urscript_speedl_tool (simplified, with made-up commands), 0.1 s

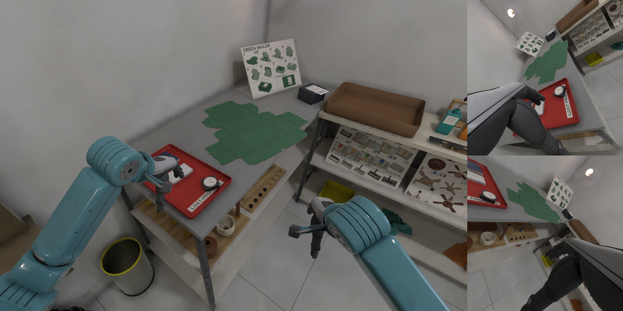R 198 499 297, 0 100 0, 22 0 98, 96, tips 15 -12 123, 21 106 124, 4 106 125. L -167 453 387, 0 100 0, -22 0 -98, 96, tips 15 12 123, 21 -106 124, 4 -106 125. Base. Head 13 41. Camera 1449, 0 65 76, 100 0 0

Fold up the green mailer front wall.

right: speedl(in_tool([0.000, 0.000, 0.000, 0.00, 0.00, 0.00]), a=5)
right: rq_move(0)
right: set_thumb([0.000, 0.000, 0.000])
right: set_index([0.000, 0.000, 0.000])
right: set_middle([0.000, 0.000, 0.000])
left: speedl(in_tool([0.000, 0.000, 0.000, 0.00, 0.00, 0.00]), a=5)
left: rq_move(0)
left: set_thumb([0.000, 0.000, 0.000])
left: set_index([0.000, 0.000, 0.000])
left: set_middle([0.000, 0.000, 0.000])
set_base([0.153, -0.157, 0.25])
set_head([0.00, 0.00])
